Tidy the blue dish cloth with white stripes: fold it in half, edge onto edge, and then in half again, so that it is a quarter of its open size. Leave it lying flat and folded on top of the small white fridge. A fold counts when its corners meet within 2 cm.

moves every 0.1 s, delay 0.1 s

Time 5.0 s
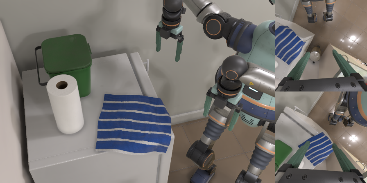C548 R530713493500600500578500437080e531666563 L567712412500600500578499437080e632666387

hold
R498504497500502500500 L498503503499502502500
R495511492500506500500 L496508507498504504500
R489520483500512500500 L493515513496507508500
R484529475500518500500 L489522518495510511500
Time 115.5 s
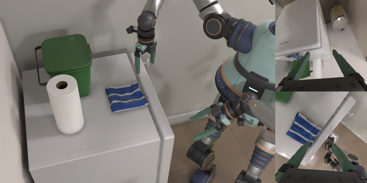C548 R508744508500600500569500573080e541654563 L555761438426567497504499400080e633701381

hold
hold
hold
hold
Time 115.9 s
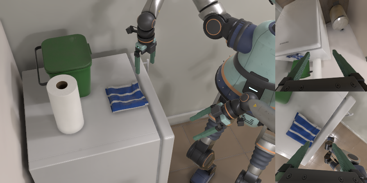C548 R508744508500600500569500572080e540654563 L555761438426567496504499400080e633701381

hold
hold
hold
hold
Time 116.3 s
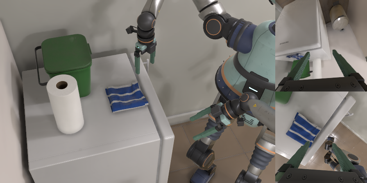C548 R508744508500600500569500572080e540654563 L555761438426567496504499400080e632701381

hold
hold
hold
hold
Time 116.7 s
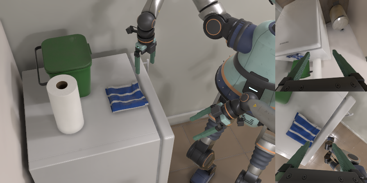C548 R508744508500600500569500572080e540654563 L555761438426567497504499400080e632701381

hold
hold
hold
hold
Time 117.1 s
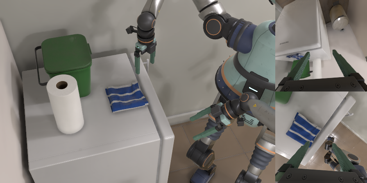C548 R508744508500600500569500572080e540654563 L555761438426567497504499400080e632701381

done
